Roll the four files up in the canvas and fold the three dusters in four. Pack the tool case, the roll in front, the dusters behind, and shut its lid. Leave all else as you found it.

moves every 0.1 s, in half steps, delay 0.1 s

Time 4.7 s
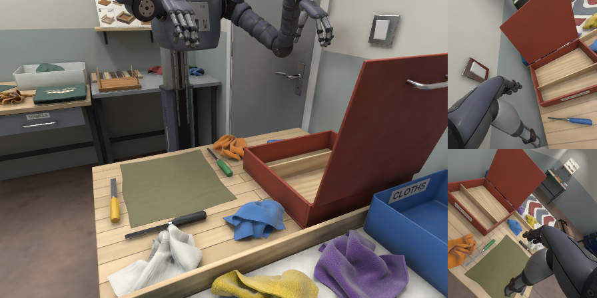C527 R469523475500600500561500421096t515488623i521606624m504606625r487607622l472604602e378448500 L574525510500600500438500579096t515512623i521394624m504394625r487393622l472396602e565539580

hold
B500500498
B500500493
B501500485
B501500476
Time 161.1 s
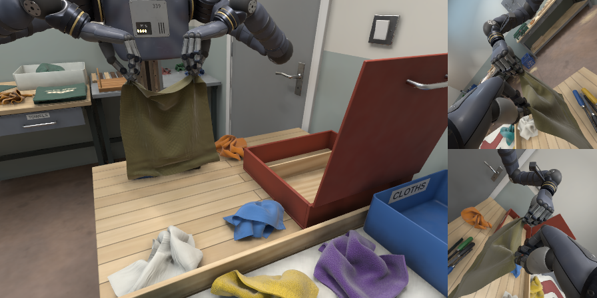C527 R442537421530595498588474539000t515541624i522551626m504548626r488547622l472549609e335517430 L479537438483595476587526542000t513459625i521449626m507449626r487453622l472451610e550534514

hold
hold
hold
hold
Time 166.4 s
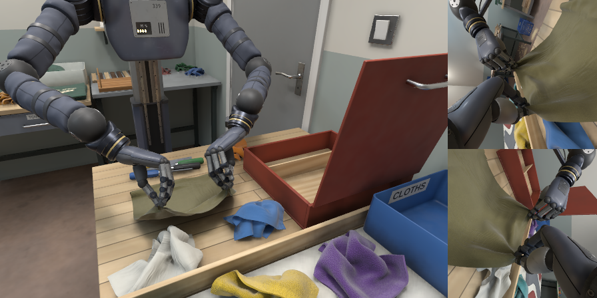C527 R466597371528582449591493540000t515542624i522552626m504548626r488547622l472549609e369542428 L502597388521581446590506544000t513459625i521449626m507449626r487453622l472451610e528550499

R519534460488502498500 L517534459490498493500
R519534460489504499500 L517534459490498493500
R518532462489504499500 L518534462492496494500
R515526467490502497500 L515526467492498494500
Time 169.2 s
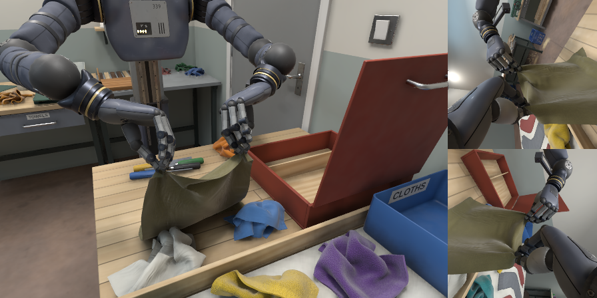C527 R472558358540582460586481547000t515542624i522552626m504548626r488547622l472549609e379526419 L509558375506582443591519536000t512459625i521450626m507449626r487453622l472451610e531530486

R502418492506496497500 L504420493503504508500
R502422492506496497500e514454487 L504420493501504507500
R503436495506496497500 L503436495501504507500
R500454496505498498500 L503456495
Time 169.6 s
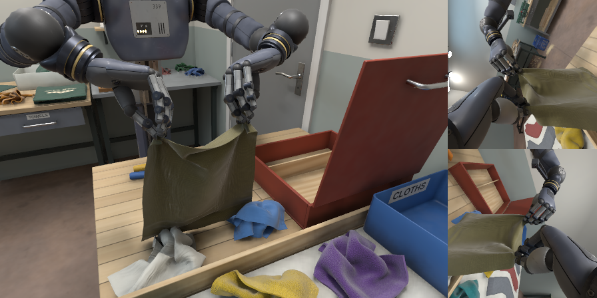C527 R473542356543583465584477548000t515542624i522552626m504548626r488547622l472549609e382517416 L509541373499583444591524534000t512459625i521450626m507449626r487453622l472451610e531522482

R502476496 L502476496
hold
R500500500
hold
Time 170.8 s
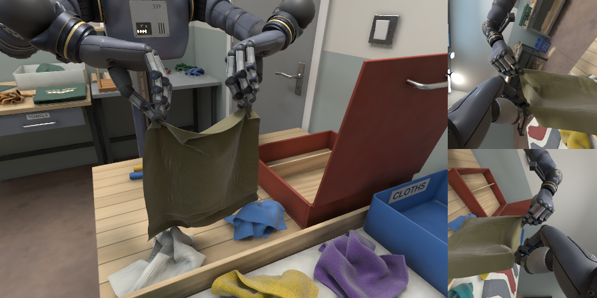C527 R473537356544583466584475548000t515542624i522552626m504548626r488547622l472549609e383515416 L510537373498583445591524533000t512459625i521450626m507449626r487453622l472451610e530520481

hold
R504492493496500498500 L504492493496500498500
R508484484490500497500 L508484484491498495500
R513474475484502496500 L511474474487498491500
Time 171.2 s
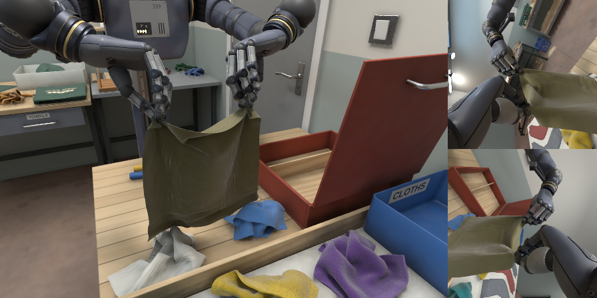C527 R474536354545582464584476549000t515542624i522552626m504548626r488547622l472549609e384514416 L511536371500582442591524533000t512459625i521450626m507449626r487453622l472451610e530519480

R517470468480504496500 L512470468484498487500
R517476468480504496500 L512474468484496487500
R511486474481504497500 L511488474486496488500
R504510493491502500500 L502512492494498495500
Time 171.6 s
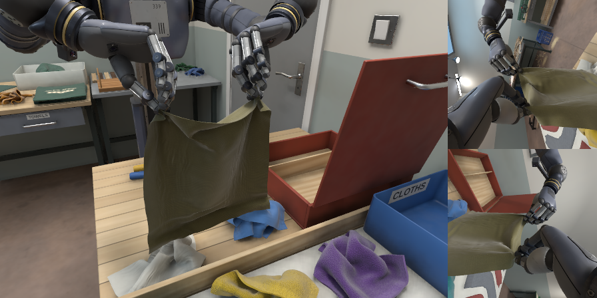C527 R477531347546574450585481550000t515542624i522552626m504548626r488547622l472549609e388512416 L514531364509574433593519533000t512459625i521450626m507449626r487453622l472451610e528516477

R496532512501502503500 L494532511503498499500
R490544524506502505500 L491544522508498502500e516524517
R487546529508502506500 L488544527510498503500
R484546535508502506500 L484546535511498501500
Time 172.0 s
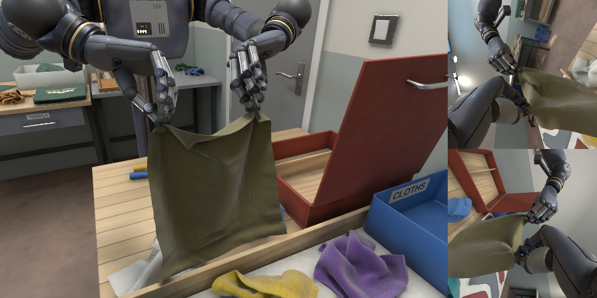C527 R475540352542578453586482548000t515542624i522552626m504548626r488547622l472549609e383517416 L511540369509578438592518535000t512459625i521450626m507449626r487453622l472451610e530521481

R480550542510500507500 L480548542511498501500
R478550545510500507500e458522507 L478550545512498502500
R480550546510502507500e458518507 L478550545512500502500
R480548546510502507500 L478550545512500502500
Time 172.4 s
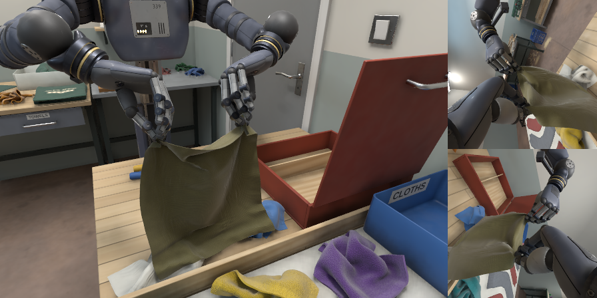C527 R470551362537583458588484546000t515542624i522552626m504548626r488547622l472549609e374522418 L507551379508583445591515537000t512459625i521450626m507449626r487453622l472451610e534528487

R480550546510502507500 L480550546512498502500
R480548546510500507500 L478548545512498504500
R480550546511500508500 L478550545512498502500
R478550545511502508500 L478550545514500503500
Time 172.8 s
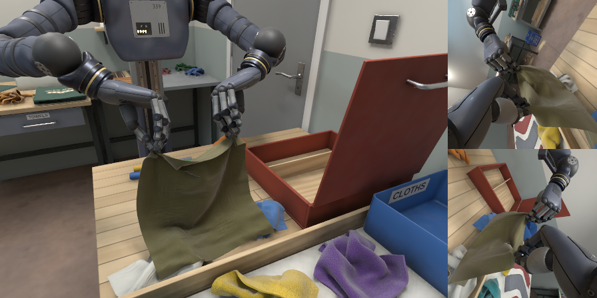C527 R466562372531588464589486544000t515542624i522552626m504548626r488547622l472549609e367527420 L502562389508588453591513540000t512459625i521450626m507449626r487453622l472451610e537534494

R478550545510502507500 L478550545512500502500
R478550545510500507500 L478550545512498502500
R481550544510500507500 L478550545512498502500e509516525
R481550544509502509500 L479550543512498502500
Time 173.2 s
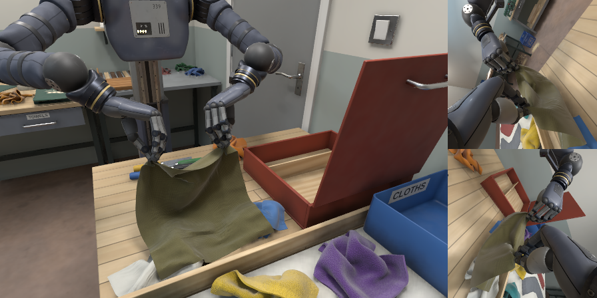C527 R462572380527591470590488542000t515542624i522552626m504548626r488547622l472549609e361531423 L498572397507591460590512542000t512459625i521450626m507449626r487453622l472451610e538539499

R480550546509502509500e477508510 L481550544512498502500
R480550546510502507500e477508510 L478550545512500502500
R480550546510502507500 L478548545512500502500
R478550545510500507500 L478550545512498502500
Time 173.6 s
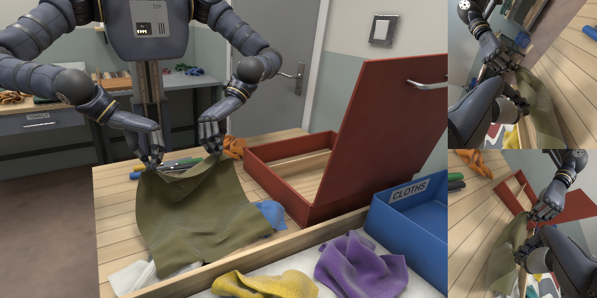C527 R456584392520595476591491540000t515542624i522552626m504548626r488547622l472549609e356533425 L493584408506595470589509544000t512459624i521450626m507449626r487453622l472451610e539543505

R479548543510500507500 L478550545512498502500
R481550544510502507500 L479550543512498502500
R481550544510502507500 L479550543512498502500
R482544543510502507500 L483544541512498504500
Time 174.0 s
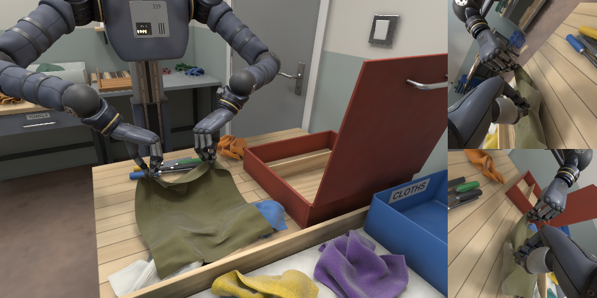C527 R452595401514597483592493538000t515542624i522552626m504548626r488547622l472549609e353536428 L488595418504598478589506546000t512459624i521450626m507449626r487453622l472451610e539547509

R483538536508500506500 L483538536510500503500
R485534533508500506500 L484534535510500503500
R485532533508500506500 L485534533509500500500
R485532533508500506500 L485534533509500500500
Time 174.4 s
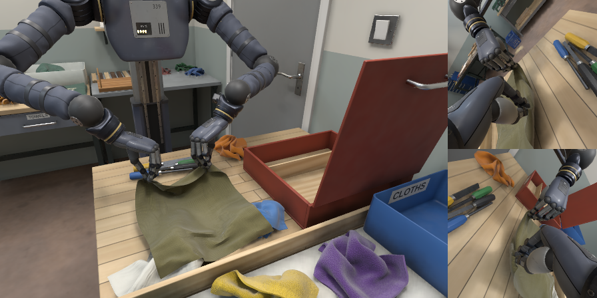C527 R448603409509599488592496538000t515542624i522552626m504548626r488547622l472549609e351539431 L485603426503599485588504546000t512458624i521450626m507449626r487453622l472451610e538550513

R485534533508500506500 L484532530510500503500
R486534531506500505500 L484532530510500503500
R487532534506500505500 L485532533508500502500
R487532534508500506500e495504504 L485532533508500502500
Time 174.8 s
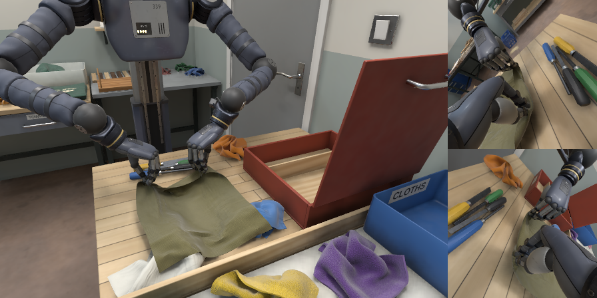C527 R445610416505600493593498538000t515542624i522552626m504548626r488547622l472549609e350541433 L481610433501600492588503547000t512458624i521450626m507449626r487453622l472451610e537553516

R485532533508500506500 L485534533511500501500
R486532531508500506500 L486534531511500501500
R486532531507500504500 L486532531508500502500
R489526526505500503500 L487526525506500501500
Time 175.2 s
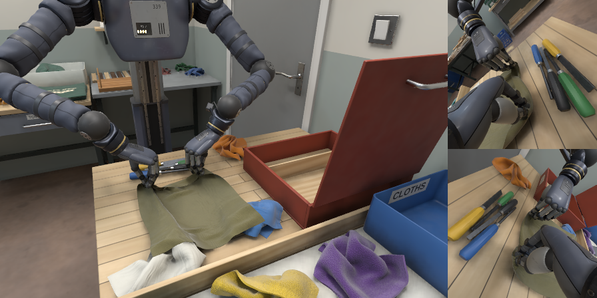C527 R442617423501600499593499538000t515542624i522552626m504548626r488547622l472549609e349543434 L478617440500600498588501547000t512458624i521450626m507448627r487453622l472451610e536556519

R491518518504500505500 L490518519506500501500
R497510510 L494510511
hold
R500500500
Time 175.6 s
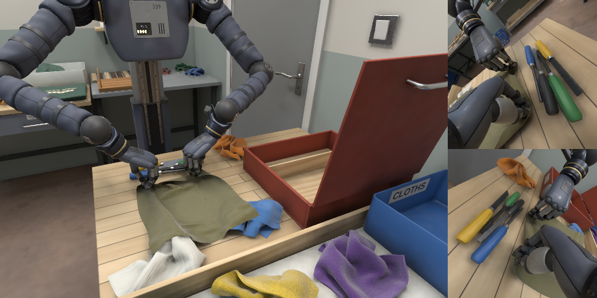C527 R441619425499600500593500538000t515542624i522552626m504548626r488547622l472549609e349544435 L477619442500600501588500547000t512458624i521450626m507448627r487453622l472451610e535557519

hold
L500498500
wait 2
R499498502498508499500 L502498501498494499500
R499496502497514496500 L501496503496486498500
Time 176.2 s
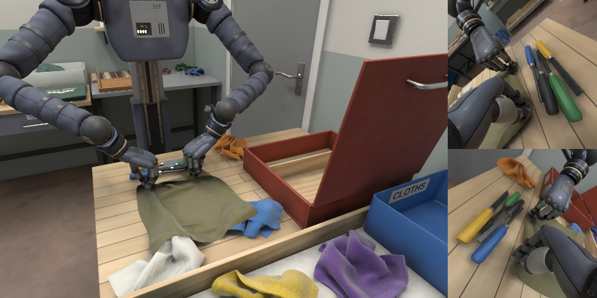C527 R441618425500600500593500536000t515542624i522552626m504548626r488547622l472549609e349544435 L477618441500600500588500548000t512458624i521450626m507448627r487453622l472451610e535557520

R496496503496522495500 L500494504494478499500
R495494504494526495500 L499494506491472500500
R495492504492530494500 L499494506492470498500
R498490504492530494500 L499492506492470498500
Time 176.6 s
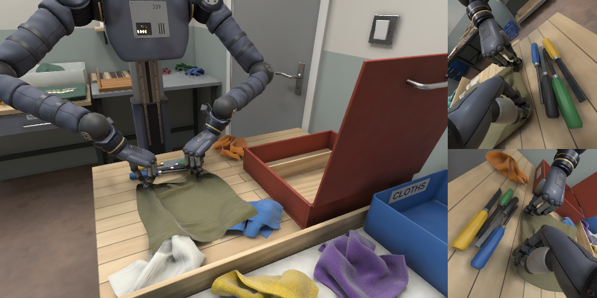C527 R440617425503600496598498521000t515542624i522552626m504548626r488547622l472549609e343543438 L477617442501600496579502562000t512458624i521450626m507448626r487453622l472451610e536559526

R498492504494530495500 L500492504490470497500
R497494505494530495500 L500494504490470497500
R495496504494530495500 L500496504491470500500
R495498504492530494500 L499498506491470500500
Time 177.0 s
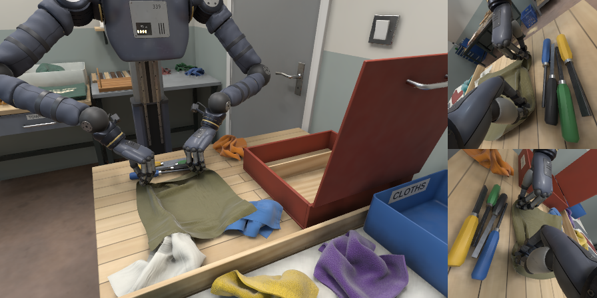C527 R440616426505599490600494499000t515542624i522552626m504548626r488547622l472549609e338546444 L477616443504599490563505577000t512458624i521450626m507448627r487453622l472451610e532563534

R496498503493530492500 L499498506490470502500
R498500504496530491500 L497500505490470502500
R496502503496530491500 L498500504490470502500
R498502504496530491500 L500502504490472502500
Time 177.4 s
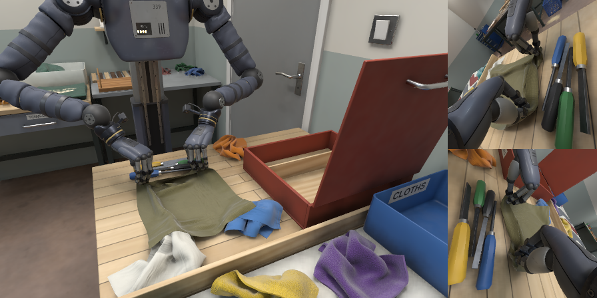C527 R439616426509598485597488477000t515542624i522552626m504548626r488547622l472549609e335553454 L477616444506599484544512589000t512458624i521450626m507448627r487453622l472451610e525569543

R497502505496530491500 L500502504490472502500
R495502504494530490500 L499502506489470503500
R496502503494530490500 L499502506489470503500
R498502504496530491500 L499504506490470502500
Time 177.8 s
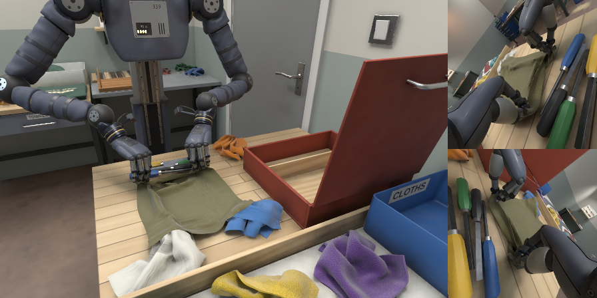C527 R439616427512597479587479454000t516542624i522553626m504548626r488547622l472549609e335561467 L477616445508597477521521596000t512458624i521450626m507448627r487453622l472451610e514574551

R497504505496530491500 L500502504490470502500e438518533
R495504504496528491500 L500502504490472502500
R498502504497524494500 L498502504492476503500
R499502502496518495500 L498504504495482502500t508463480
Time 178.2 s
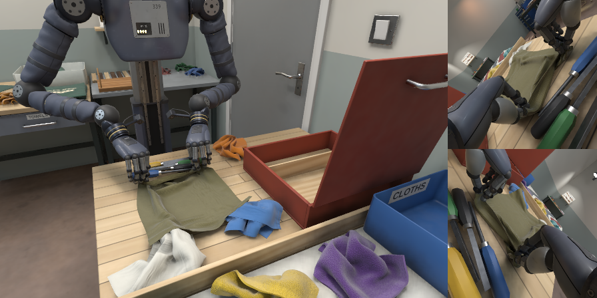C527 R438616427513596474574473438000t516542624i522553626m504548626r488547622l472549609e338568481 L477616445511596473500527596000t512458624i521450626m507448627r487453622l472451610e501577557

hold
hold
R500500500500500500500
R500500500
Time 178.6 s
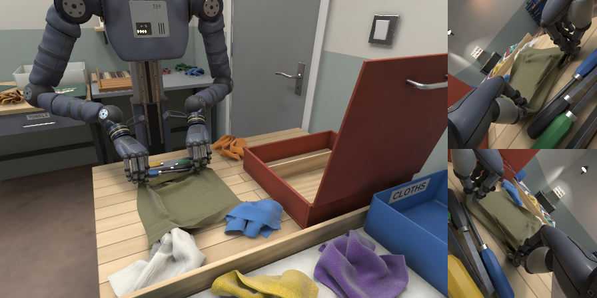C527 R438617427514595472571471436000t516542624i522553626m504548626r488547622l472549609e339569484 L477617446512595472497528596000t512458624i521450626m507448627r487453622l472451610e498578558

hold
hold
hold
hold
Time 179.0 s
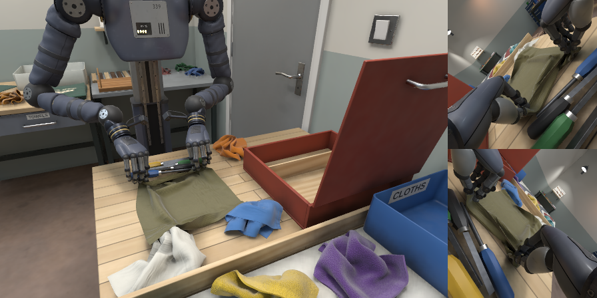C527 R438617427514595472571471436000t516542624i522553626m504548626r488547622l472549609e339569484 L477617446512595472497528596000t512458624i521450626m507448627r487453622l472451610e498578558

R501498498 L503498499
R499498497t502524489i498486495m500498498r499508503l497507502 L504498497t506474488i499512495m498506496r499492503l498493502
R499498497t500489503i500517503m499526504r497531505l494527503 L505498496t503510502i501481503m498481502r497469505l495473503
R500498496t499455502i500544501m500551502r498550502l498548496e498496490 L505498496t503545501i500453501m497458501r499452503l499455497
R500496496t500445499i500551498m501554499r499546499l502545492 L504498497t503555499i499446498m498455500r499454498l502459493
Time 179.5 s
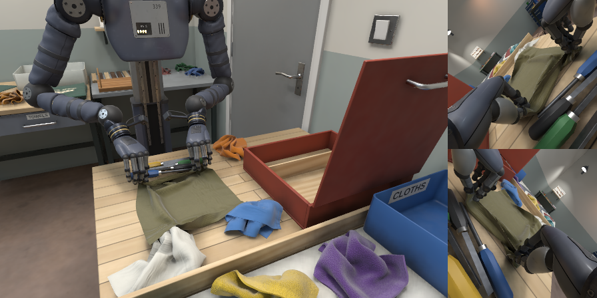C527 R438616427514595472571471436003t515541625i522559628m503560628r485565626l467565613e338568483 L478616445512595472497528596002t513459624i522443627m506440627r485435626l468435613e499578558

R500498496t500454496i499538495m501535496r502528496l505529491 L504498497t501547496m499468498r502472496l504474492
R500498496t500479495i499518495m501515496r503513496 L504498497i499483496m499482497r502487497l502488495
Rr502507497l501505497 L504496497m500490498r502492498l501493497
Lt500504499l500493496
